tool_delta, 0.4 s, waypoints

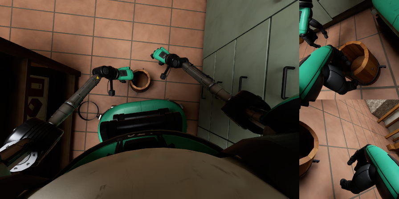R 95 759 241, -2 100 7, -76 -6 64, 25, tips 15 19 124, 15 74 126, 7 44 75, -10 40 66, -21 39 60. L -77 754 110, 1 99 -11, -97 -2 -25, 25, tips 15 -19 124, 15 -75 126, 7 -44 74, -10 -40 66, -22 -39 60. Base. Head -8 62. Camera 964, 7 100 -1, 100 -7 0

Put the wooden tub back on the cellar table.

R544491497501501442499t500500500i500500500m500500500r500499500l500500500 L503496503500504496501t500500500i500500500m500500499r500500500l500500500 B500500500
